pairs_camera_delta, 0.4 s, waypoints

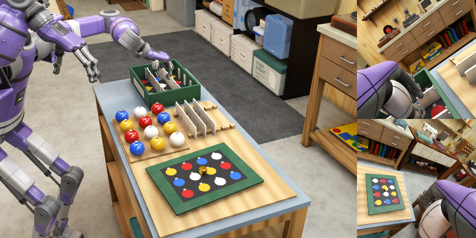R -268 -122 992, 2 85 53, 96 13 -26, 96, tips 15 -12 123, 21 106 124, 4 106 125, -13 107 122. L -60 -179 1609, 16 81 56, -93 31 -19, 15, tips 15 -32 125, 24 -62 126, 6 -62 126, -10 -40 66. Base. Camera 825, -2 -85 -53

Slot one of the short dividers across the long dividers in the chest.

R: position x=+0 y=+0 z=+0 rotation rx=+0.1 ry=+0.0 rz=+0.0 | L: position x=+55 y=+72 z=-119 rotation rx=+0.9 ry=+0.4 rz=-1.9 grip=+1 thumb thumb_x=+0 thumb_y=+0 thumb_z=+0 index index_x=+0 index_y=+0 index_z=+0 middle middle_x=+0 middle_y=+0 middle_z=+0 ring ring_x=+0 ring_y=+0 ring_z=+0
